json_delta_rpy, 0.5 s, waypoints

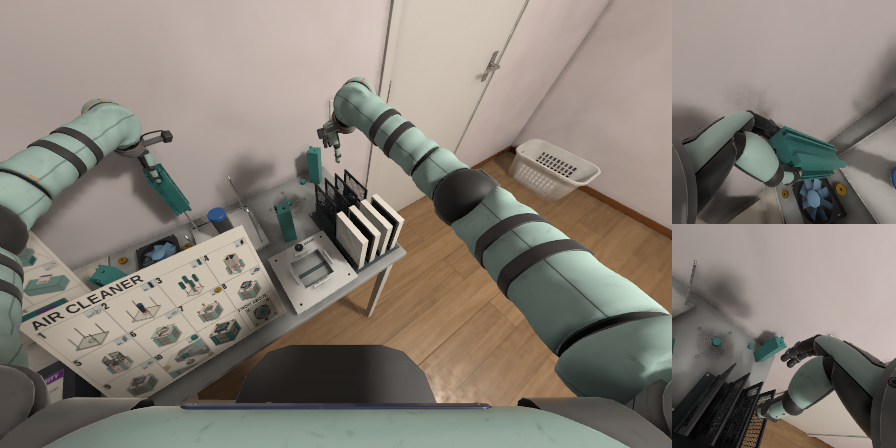R 647 12 304, 0 -1 -100, 92 40 0, 64, tips 13 1 104, 18 77 106, 4 78 105. L 579 504 268, -16 -3 -99, -73 -67 14, 34, tips 11 -18 104, 18 -64 105, 4 -66 105. Base. Head 0 52. Camera 78 2 706, 61 0 -79, 0 -100 0

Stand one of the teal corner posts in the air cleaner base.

{"right": {"position": {"x": 0.1, "y": 0.0, "z": -0.1}, "grip": 0.80, "thumb": {"thumb_x": 0.1, "thumb_y": -0.3, "thumb_z": 0.5}, "index": {"index_x": 0.0, "index_y": 0.2, "index_z": 0.0}, "middle": {"middle_x": 0.0, "middle_y": 0.2, "middle_z": 0.1}}, "left": {"position": {"x": -0.8, "y": -1.1, "z": -70.8}, "rotation": {"roll": -1.0, "pitch": 0.2, "yaw": 0.4}, "grip": 0.23, "thumb": {"thumb_x": 1.3, "thumb_y": -18.7, "thumb_z": -4.8}, "index": {"index_x": -0.4, "index_y": 10.9, "index_z": -2.0}, "middle": {"middle_x": -0.5, "middle_y": 10.4, "middle_z": -2.3}}, "base": {"forward": 0.1, "left": -0.1, "turn_left": 0.0}, "head": {"pan": 0.0, "tilt": -0.1}}
